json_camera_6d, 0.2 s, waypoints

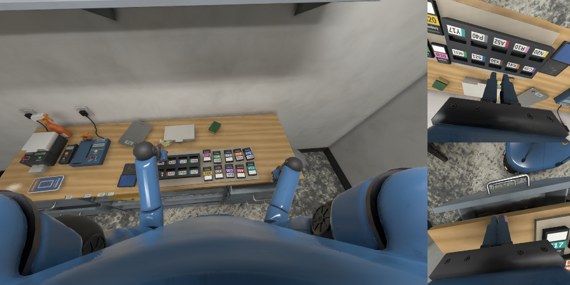R 369 225 848, 0 54 84, -100 6 -4, 4. L -270 92 755, -4 27 96, -99 12 -7, 13. Base. Camera 869, 0 -54 -84
{"right": {"position": [0.369, 0.225, 0.848], "rotation": [0.075, 0.838, -0.540, -0.997, 0.062, -0.041], "gripper": 0.004}, "left": {"position": [-0.270, 0.092, 0.755], "rotation": [0.131, 0.957, -0.260, -0.991, 0.116, -0.071], "gripper": 0.013}, "base": [0.000, 0.000, 0.000]}

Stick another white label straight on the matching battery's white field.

{"right": {"position": [0.367, 0.211, 0.852], "rotation": [0.090, 0.838, -0.538, -0.996, 0.073, -0.053], "gripper": 0.044}, "left": {"position": [-0.270, 0.091, 0.755], "rotation": [0.131, 0.957, -0.260, -0.991, 0.116, -0.071], "gripper": 0.013}, "base": [0.000, 0.000, 0.000]}
